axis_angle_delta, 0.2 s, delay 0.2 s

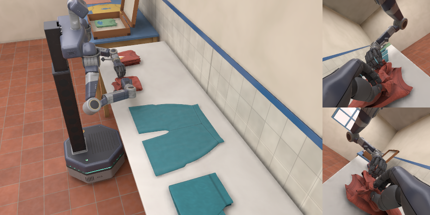R 292 -107 57, 0 62 -78, 5 78 62, 0, tips 17 43 122, 21 57 125, 4 57 124, -12 54 122, -27 55 110. L 292 41 55, 0 -62 -79, -6 78 -62, 0, tips 17 -43 123, 21 -57 126, 4 -56 124, -13 -52 122, -28 -54 109. Base. Camera -24 -1840 1226, 26 74 -62, 95 -33 1

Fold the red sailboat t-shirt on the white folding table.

right position: -0.5 -0.4 -0.2; rotation: 0.00 -0.66 0.75 4.3; thumb: 0.0 0.9 -0.3; index: -0.1 -0.8 -0.3; middle: 0.0 -0.2 -0.1; ring: 0.0 0.1 0.0; little: 0.0 0.0 0.0
left position: -0.5 0.4 -0.1; rotation: 0.06 -0.57 -0.82 4.5; thumb: 0.1 -1.1 -0.4; index: -0.1 0.9 -0.3; middle: 0.0 0.3 -0.1; ring: 0.0 0.0 0.0; little: 0.0 0.0 0.0
base: 0.0 0.0 0.0
